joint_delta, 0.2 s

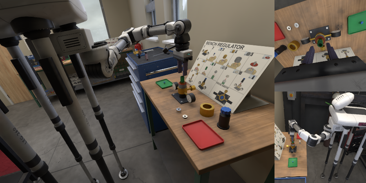R joints -57 104 82 117 -106 -90 -61, 660 -29 1014, 0 0 -100, 1 100 0, 41. Torso joints 653. Base. Camera 309 -633 1282, 12 88 -46, 96 -22 -17

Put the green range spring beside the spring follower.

R501488516507518510496500 B500500500
